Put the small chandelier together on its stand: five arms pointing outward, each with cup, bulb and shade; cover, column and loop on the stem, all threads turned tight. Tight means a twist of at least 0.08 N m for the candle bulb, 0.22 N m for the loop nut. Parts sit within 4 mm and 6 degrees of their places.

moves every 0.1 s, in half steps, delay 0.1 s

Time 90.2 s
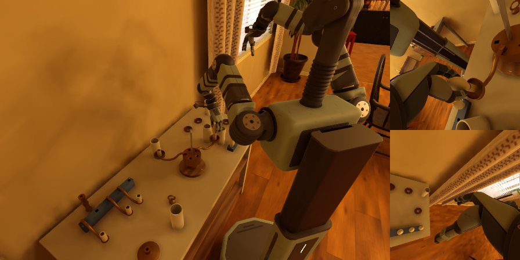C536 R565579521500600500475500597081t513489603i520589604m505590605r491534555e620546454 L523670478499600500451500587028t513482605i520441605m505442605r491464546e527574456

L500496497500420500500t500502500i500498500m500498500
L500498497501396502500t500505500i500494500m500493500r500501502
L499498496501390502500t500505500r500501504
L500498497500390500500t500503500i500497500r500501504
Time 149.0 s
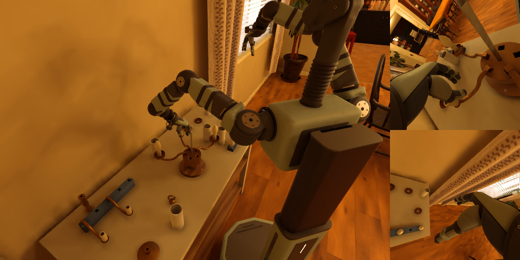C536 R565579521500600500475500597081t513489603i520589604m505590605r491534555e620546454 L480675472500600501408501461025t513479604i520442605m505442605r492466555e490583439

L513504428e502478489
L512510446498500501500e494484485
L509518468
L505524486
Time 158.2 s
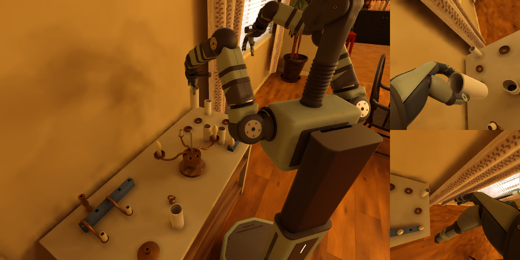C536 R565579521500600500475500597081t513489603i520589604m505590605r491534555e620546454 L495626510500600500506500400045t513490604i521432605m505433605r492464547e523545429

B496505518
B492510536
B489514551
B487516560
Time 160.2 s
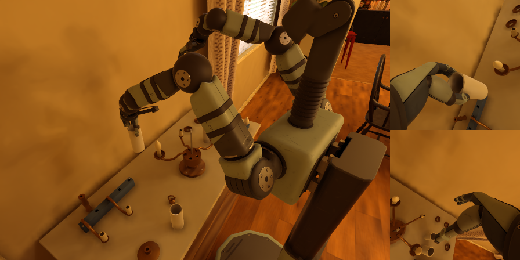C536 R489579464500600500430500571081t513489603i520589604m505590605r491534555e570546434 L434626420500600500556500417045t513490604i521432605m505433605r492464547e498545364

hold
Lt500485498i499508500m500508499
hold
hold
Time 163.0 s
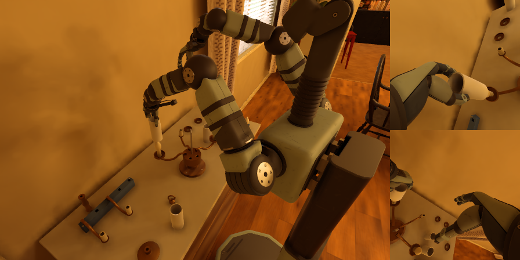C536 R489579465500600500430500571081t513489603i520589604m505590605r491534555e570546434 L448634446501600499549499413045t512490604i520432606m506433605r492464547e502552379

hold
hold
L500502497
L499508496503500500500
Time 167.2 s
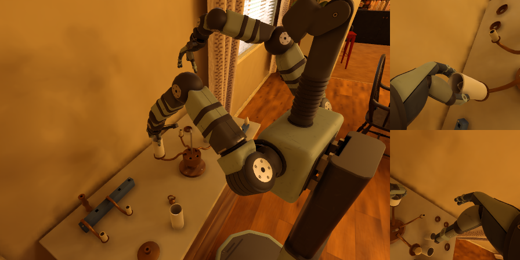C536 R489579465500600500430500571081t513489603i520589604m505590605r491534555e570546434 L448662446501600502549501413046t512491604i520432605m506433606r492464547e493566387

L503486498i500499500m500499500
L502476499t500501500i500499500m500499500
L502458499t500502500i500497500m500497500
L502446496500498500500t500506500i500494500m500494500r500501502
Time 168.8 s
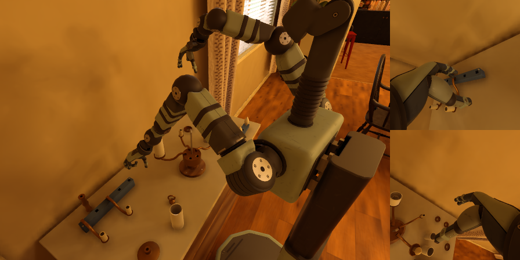C536 R489579465500600500430500571081t513489603i520589604m505590605r491534555e570546434 L428673409500600501599500511063t512498604i520423606m506423606r492466555e491570389

L457568412500420500500
L458566414500424500500
L465556424498432501500
L473546438498444501500
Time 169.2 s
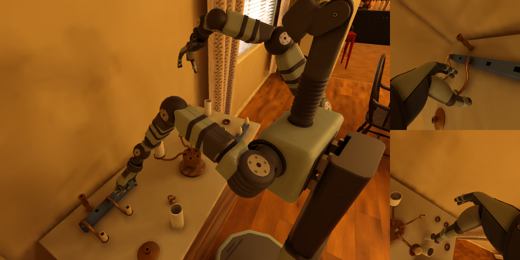C536 R489579465500600500430500571081t513489603i520589604m505590605r491534555e570546434 L419688391500600500576500564063t512498604i520423606m506423606r492466555e480588388

L482530459500462500500
L488518474501476502500
L498506487
L502500496
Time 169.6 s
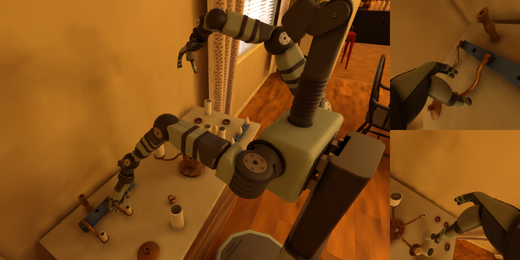C536 R488579464500600500430500571081t513489603i520589604m505590605r491534555e570546434 L413696381500600500552500585063t512498604i520423606m506423606r492466555e475600384

L503498500500500500500
L503498500
hold
hold
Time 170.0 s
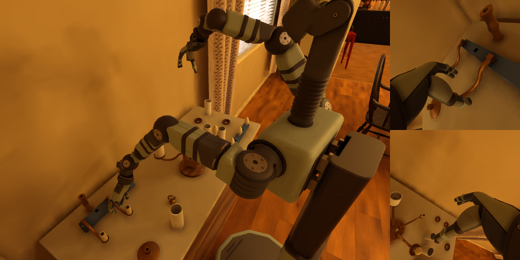C536 R489579465500600500430500571081t513489603i520589604m505590605r491534555e570546434 L413697380500600500551500586063t512498604i520423606m506423606r492466555e475601384

hold
hold
L504496502
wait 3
L504512499t500496500i499502500m500503500
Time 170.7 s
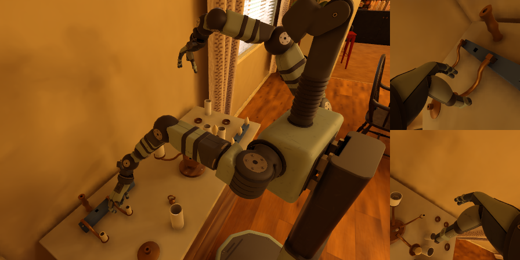C536 R489579465500600500430500571081t513489603i520589604m505590605r491534555e570546434 L413696381500600500551500586063t512498604i520423606m506423606r492466555e475600384

L504528499t500492500i499506500m500507500
L502548499t500490500i500509500m500510500
L502558499t500489500i500510500m500511500
L503548498t500494500i500510500m500505500
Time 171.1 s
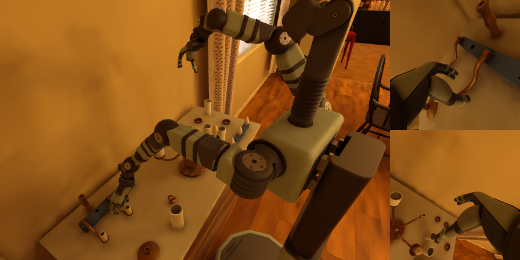C536 R489579465500600500430500571081t513489603i520589604m505590605r491534555e570546434 L413702381500600500551500586050t512492604i520428606m506430606r492466555e475606384

L503528500i500504500m500505500
L503512500t500497500i500504500m500504500
L504504499t500501500m500501499
L504500499t501496499i500505499m500503499r500500499
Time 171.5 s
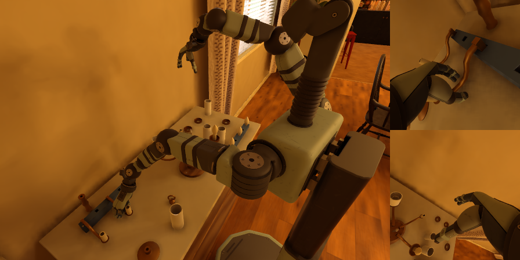C536 R488579465500600500430500571081t513489603i520589604m505590605r491534555e570546434 L413710381500600500551500586036t512485604i520437606m506438606r492466555e475614384

Lt500499500i500501500m500501500r500499500
Lt500499500i500501500r500499500
Lt500494499i500502499m500503499r500500499
Lt500499500i500499500m499500500r500501500
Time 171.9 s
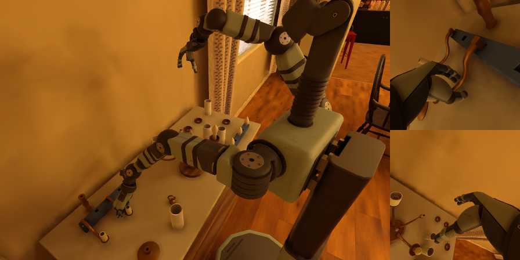C536 R489579465500600500430500571081t513489603i520589604m505590605r491534555e570546434 L413711381500600500551500586031t513483604i520440605m506439605r492466555e475615384

Lm500499500
Lr500500501
hold
Lt500499500i500502500m500501500
Lt500496500i500505500m500505500
Li500505500
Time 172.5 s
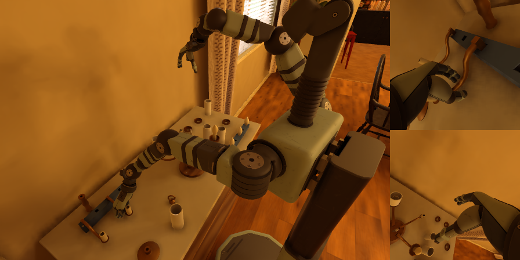C536 R489579465500600500430500571081t513489603i520589604m505590605r491534555e570546434 L413711381500600500551500586029t513482604i520440605m506440605r492466556e475615384

Lt500496500i500506500m500505500
Lt500497500i500506500m500505500
Lt500497500i500506500m500505500
Lt500497500i500506500m500505500
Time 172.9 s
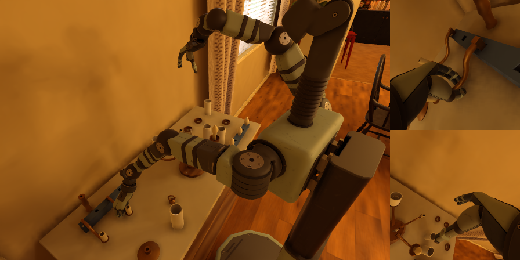C536 R489579465500600500430500571081t513489603i520589604m505590605r491534555e570546434 L413711381500600500551500586018t513477604i520447606m506446605r492466556e475615384

Lt500497500i500501499m500505500
Lt500496500i500500499m500505500
Lt500496500
Lt500496500m500500499
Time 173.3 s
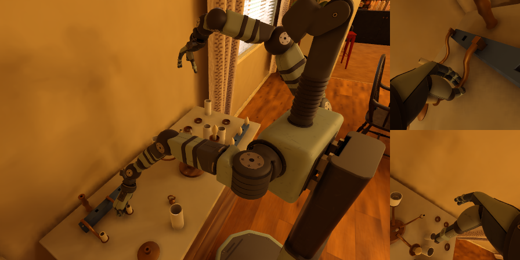C536 R489579464500600500430500571081t513489603i520589604m505590605r491534555e570546434 L413711380500600500551500586011t513474604i520449605m506451606r492466556e475615384

Lt500498499i500501500m500503498
Lt501492497i499504499m499506497r500500498
Lt501487495i499506498m499509496
L502498499501500502500t501486495i499506498r500500497
L503498498503500508500m499509496
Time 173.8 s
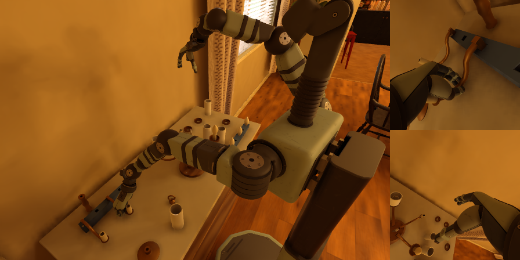C536 R489579465500600500430500571081t513489603i520589604m505590605r491534555e570546434 L413711381500600500551500586008t513472604i520451605m505452605r492466554e475615384

L504496499507500512500r500500498
L504492499506500511500r500500498
L504490499505500506500r500500498
L503484498
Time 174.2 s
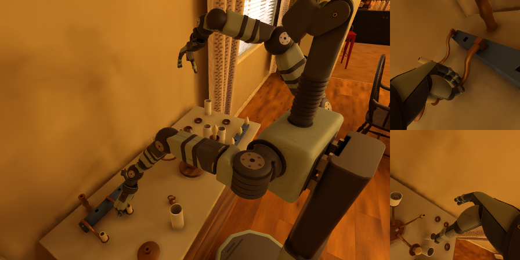C536 R489579465500600500430500571081t513489603i520589604m505590605r491534555e570546434 L413710381493600504552500586007t513471604i520451605m504452605r492466551e475611384

L503478498m500508497r500500498
L503472498
L502468499
L502466499r500499498
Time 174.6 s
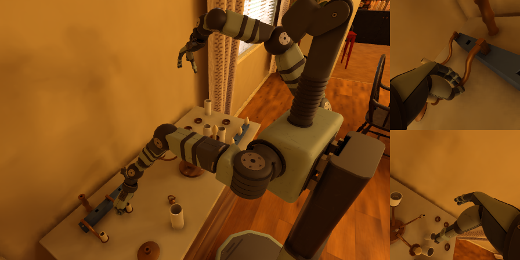C536 R488579465500600500430500571081t513489603i520589604m505590605r491534555e570546434 L413707381493600505552500586007t513472604i520451605m505452605r492466549e474607383

L504464499
L507452500
L513438500500504500500
L530430500500512500500r500499499
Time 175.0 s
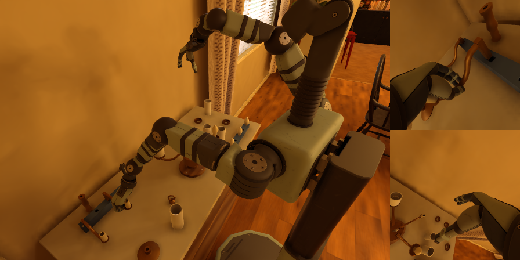C536 R489579465500600500430500571081t513489603i520589604m505590605r491534555e570546434 L414699380493600505551500586007t513472604i520451605m505453605r492465547e474600383

L553432498500520500500e524412502
L583444498499532498500e534412505
L606458498496542498500
L622472506496548498500
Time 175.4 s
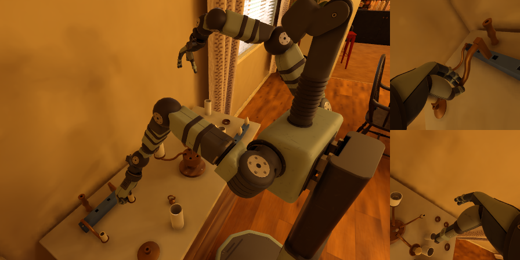C536 R488579464500600500430500571081t513489603i520589604m505590605r491534555e570546434 L424686380494600506564500577007t513472604i520451605m505453605r492464547e479581383

L628482514498552497500
L629488529498554497500
L623492545498554497500
L611496565496554498500
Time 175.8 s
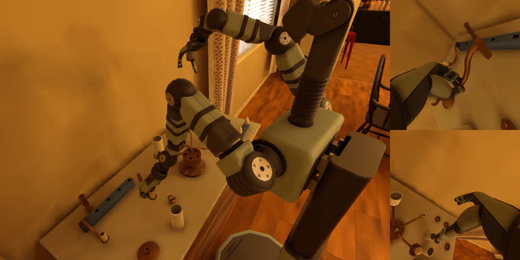C536 R489579464500600500430500571081t513489603i520589604m505590605r491534555e570546434 L450682383497600505588500548007t513472604i520451605m505453605r492464547e490569387

L601498582496554498500t500487495e556500538
L589498596496554498500e524506519
L578498601497552500500e512508513
L563500595497546500500e506512511
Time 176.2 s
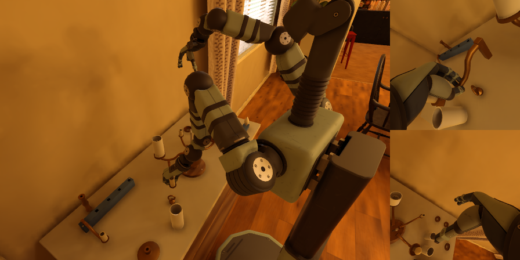C536 R489579465500600500430500571081t513489603i520589604m505590605r491534555e570546434 L471682400499600503599500510007t513472604i520451605m505453605r492464547e501568395

L550500580499538498500e507512510
L533498555500526500500e501508504
L521498532500514500500e494508502
L511498514500506500500e486508498
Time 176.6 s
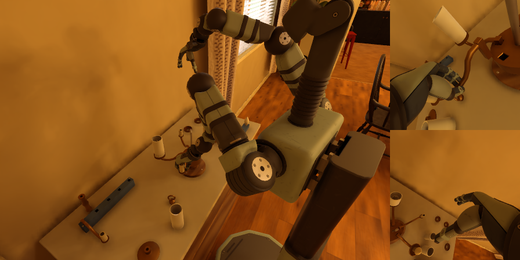C536 R489580465500600500430500571081t513489603i520589604m505590605r491534555e570546434 L482682417500600501598500482007t513472604i520451605m505453605r492464547e503570397

L505498506502504499500e486504495
L502498503e489504496
L503498500500502500500
hold
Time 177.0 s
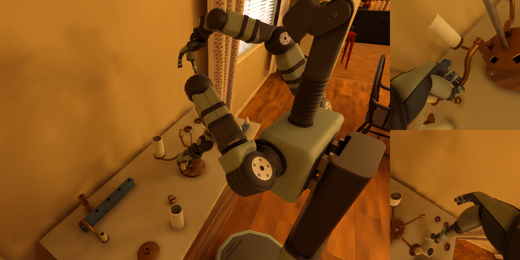C536 R489579465500600500430500571081t513489603i520589604m505590605r491534555e570546434 L484682420500600501598500478007t513472604i520451605m505453605r492464547e501571397

hold
Lt499487496
hold
hold
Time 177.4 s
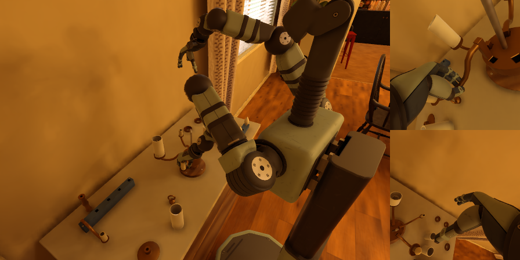C536 R489579465500600500430500571081t513489603i520589604m505590605r491534555e570546434 L484682420500600501597500478007t512472604i520451605m505453605r492464547e501571397

hold
hold
L500498497
hold
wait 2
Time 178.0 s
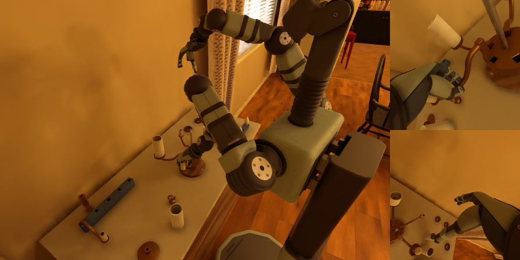C536 R489579465500600500430500571081t513489603i520589604m505590605r491534555e570546434 L483682419500600501597500478007t512472604i520451605m505452605r492464547e501571396

L500506500502504503500
L500514503502508506500
L500516503501508504500
L498512501501506504500
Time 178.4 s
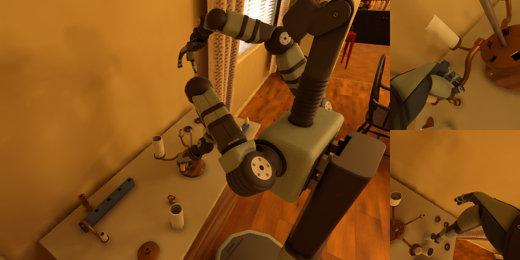C536 R489579465500600500430500571081t513489603i520589604m505590605r491534555e570546434 L483684420498600502597502474007t512472604i520451605m505452605r492464547e501573398

L500508500e492516503
L503506500e484516499
L503506498e482514496
L502504496e482512496
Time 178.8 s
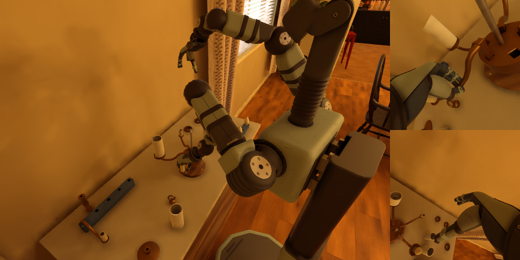C536 R489579465500600500430500571081t513489603i520589604m505590605r491534555e570546434 L483686420497600502596504472007t512472604i520451605m505452605r492464547e500577399

L502502496
L500502497
L499502498
L500500500
